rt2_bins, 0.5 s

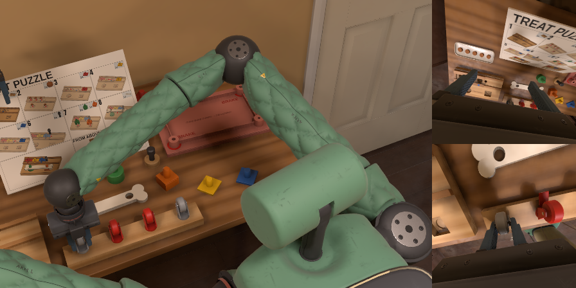R 471 378 56, 0 0 -100, -3 -100 0, 27. L 778 492 307, 0 0 -100, 0 -100 0, 110. Camera -410 417 1231, 63 -29 -71, -43 -90 -1

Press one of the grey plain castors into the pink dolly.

0 132 110 177 128 128 128 252 128 128 128 128 128 128 0
